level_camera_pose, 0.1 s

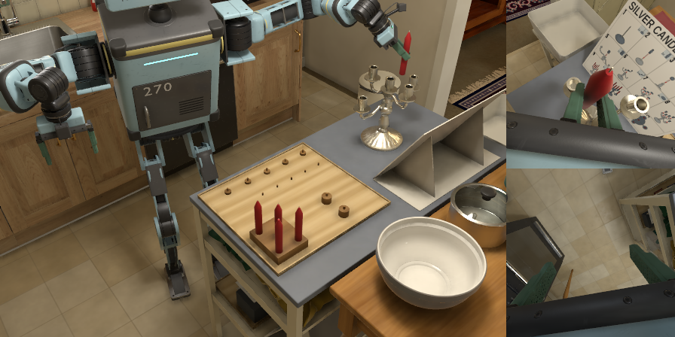R -514 787 1058, 0 100 0, 93 0 37, 110. L 477 764 1520, 69 71 -15, -21 -1 -98, 20. Base. Camera 1077, -2 63 78, 100 4 0
R371697514500600500593500537110 L619691630569571485479499402020 B500500500

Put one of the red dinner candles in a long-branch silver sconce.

L619691630569571485479499402000
